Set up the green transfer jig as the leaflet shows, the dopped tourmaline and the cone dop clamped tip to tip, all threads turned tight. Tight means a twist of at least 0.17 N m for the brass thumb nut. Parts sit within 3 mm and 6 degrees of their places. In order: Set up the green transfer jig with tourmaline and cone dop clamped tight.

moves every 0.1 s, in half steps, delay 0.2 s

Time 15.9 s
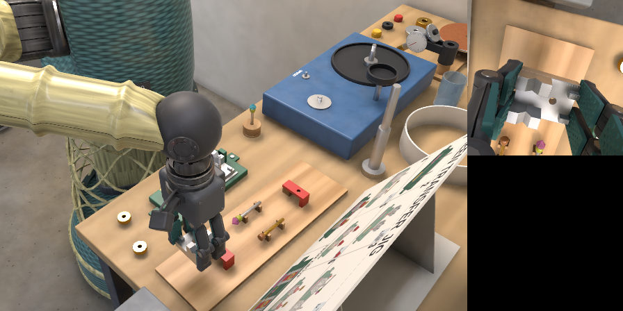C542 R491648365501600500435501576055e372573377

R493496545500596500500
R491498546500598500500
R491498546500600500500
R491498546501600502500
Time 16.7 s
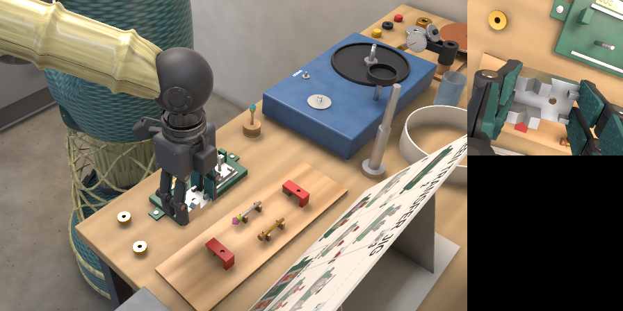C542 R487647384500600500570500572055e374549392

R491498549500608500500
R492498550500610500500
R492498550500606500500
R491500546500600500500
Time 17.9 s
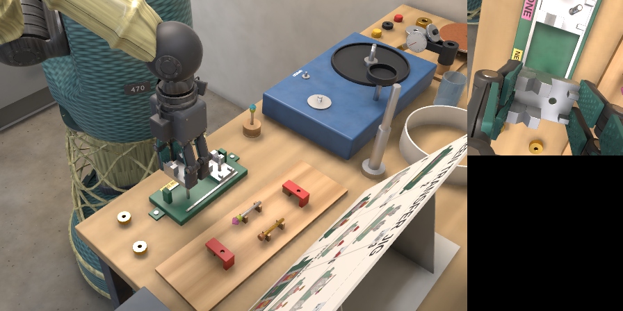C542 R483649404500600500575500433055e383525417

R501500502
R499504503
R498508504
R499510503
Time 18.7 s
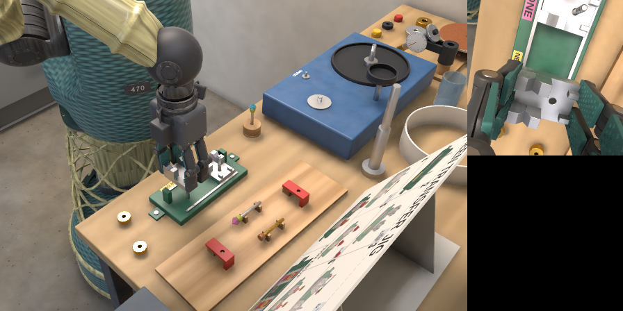C542 R483651405500600500575500434055e384525416

R500510500
R500510500
R500510500
R500510500
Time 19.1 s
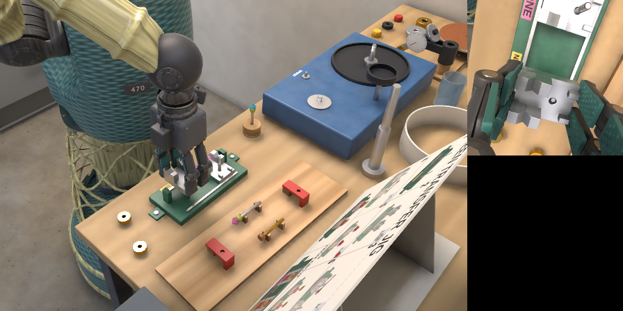C542 R483654405500600500575500434055e385526415

R500510500
R500512500
R500512500
R500512500
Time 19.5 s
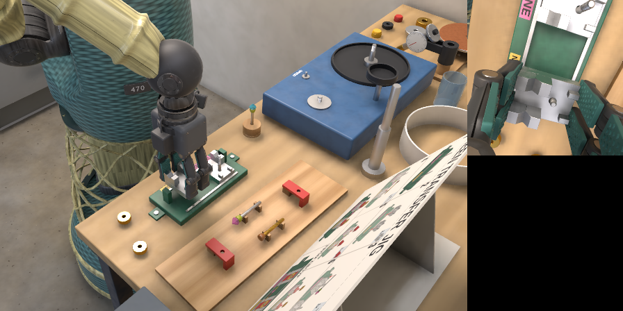C542 R483656405500600500575500434055e386527415

R500510500
R500510500
R500510500
R500512500
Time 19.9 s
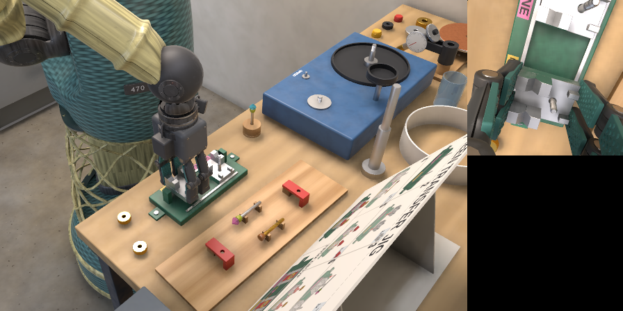C542 R483659405500600500575500434055e388527414

R500512500
R500510500
R500510500
R500510500
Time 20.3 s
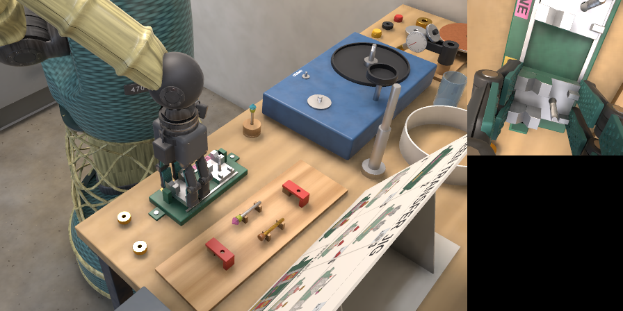C542 R483662405500600500575500434055e389528413

R500508500
R500504500
hold
hold
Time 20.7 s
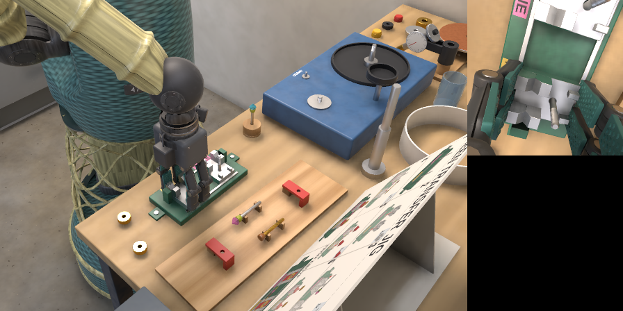C542 R483664405500600500575500434055e391528412

R500500500500500500510
R500500500500500500508
hold
hold
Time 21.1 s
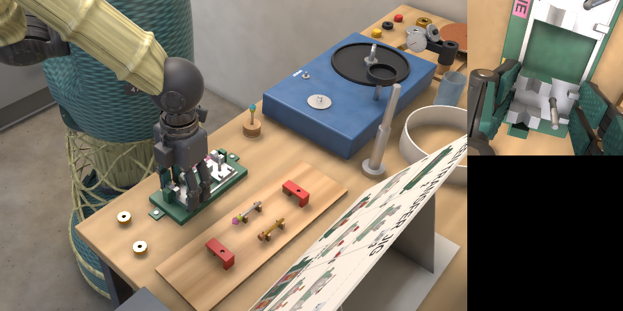C542 R483664405500600500575500434060e391528412

R500488500
R500470500
R503446501
R506424498497502502500
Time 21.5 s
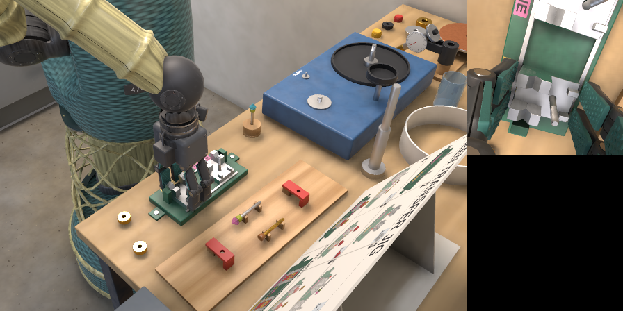C542 R483662405500600500575500434064e390528413

R527424490489502509487e509482525
R560442478478504521500e568498506
R587470468468506532474e623516488
R601492461464508537500e655534482
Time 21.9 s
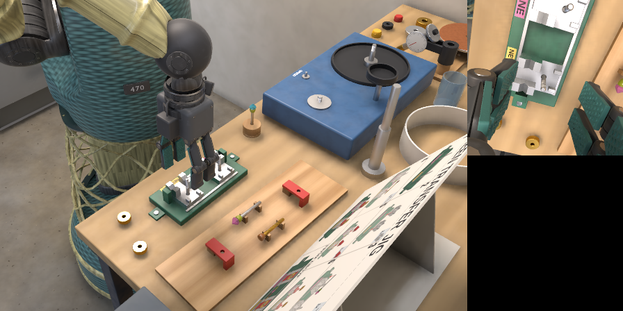C542 R487647403495600494574499433059e387524417

R596510465465508534491e662540494
R582530472469506529500e656534517
R556540481478504521500
R527544490
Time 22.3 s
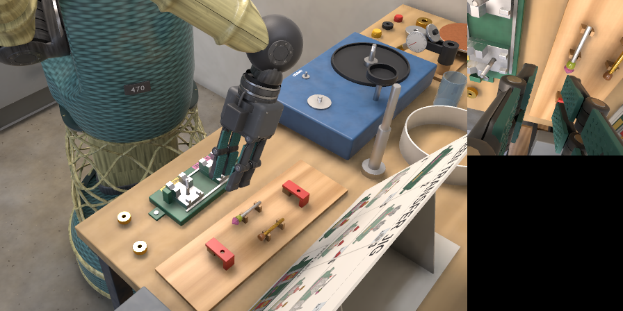C542 R507646395470591472570501429028e416530415

R507536496
R499518498497498499500
R501506502
hold
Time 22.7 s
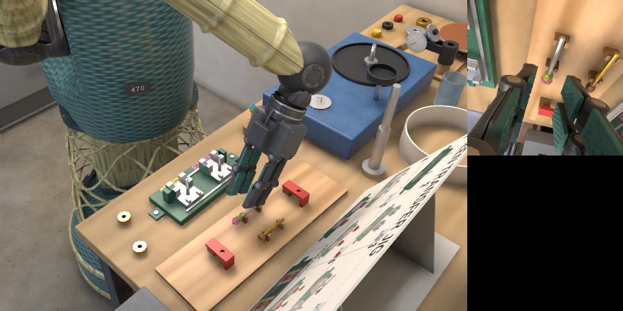C542 R512654393464587466569500428028e433535417

hold
hold
hold
R501516497
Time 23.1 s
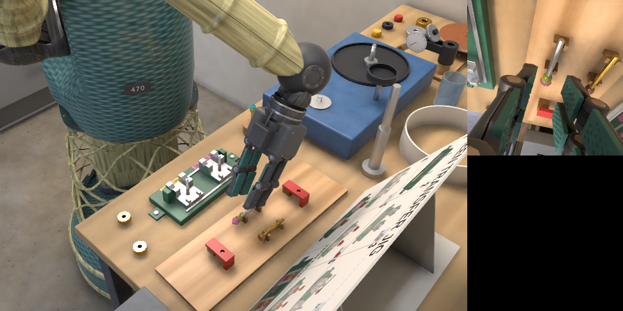C542 R512654394464586465569500428028e434535418

R500532496
R501536497
R500526500
R501512502
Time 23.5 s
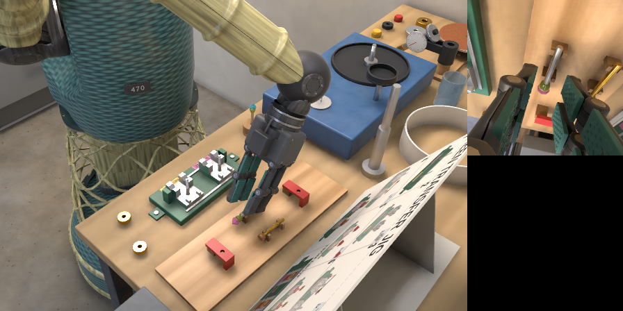C542 R512659393464586465569500428028e435537417

hold
R500500500
R498500501500500500472
hold
hold
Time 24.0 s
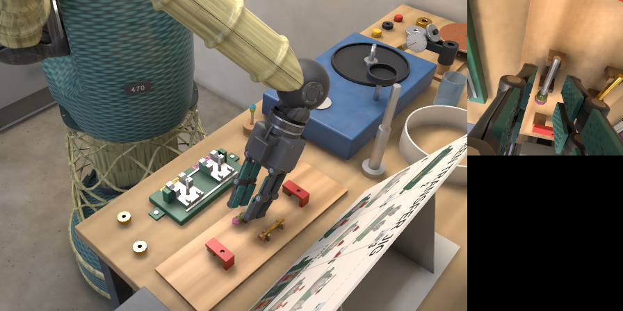C542 R512661393464586465569500428028e437538416

hold
hold
hold
R500476500
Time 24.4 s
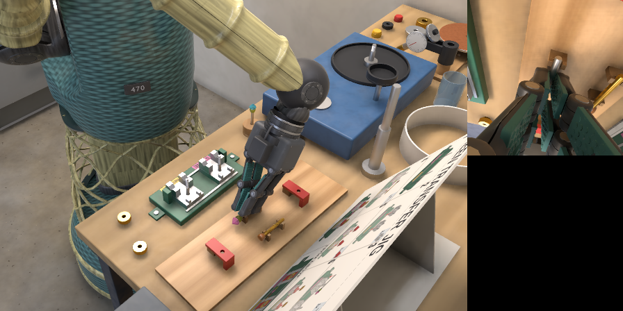C542 R512661393464586465569500428005e437538416

R499450503
R489428516502498499500
R476424537
R457448566500496500500
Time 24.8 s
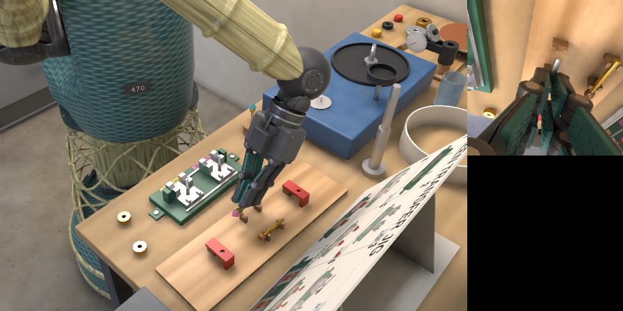C542 R512654394464587465570500428005e435536417

R442478587498494501500
R438496596501494502500
R439502591501494502500e465472527
R457512566
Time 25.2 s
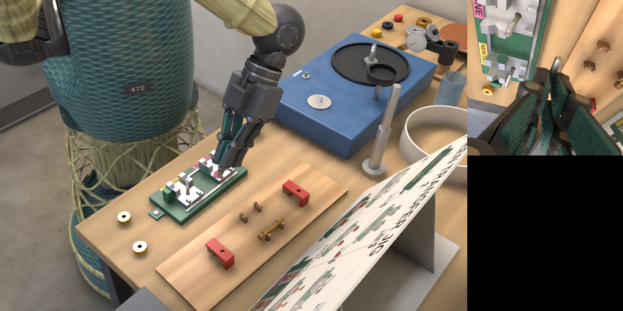C542 R501645409466586463573499431005e424526425

R474520541503498501500
R489516519
R496508505
hold
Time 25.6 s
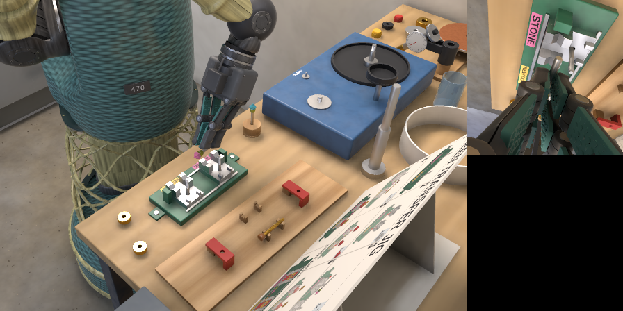C542 R493647421467587462575500434005e419521430

hold
R500502500
R500504500
R501508497
R501512497
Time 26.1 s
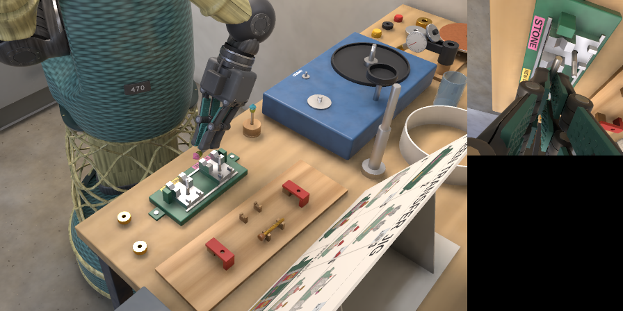C542 R493648421467587463575500433005e419522429

R502512499
R500510500
R500510500
R500510500
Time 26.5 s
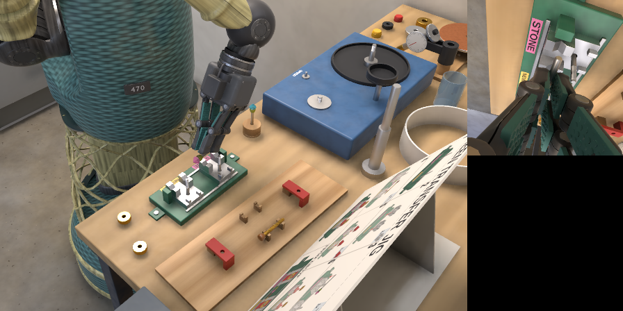C542 R493650421467587463575500433005e421522429

R500510500
R501510502
R501512502
R500512500
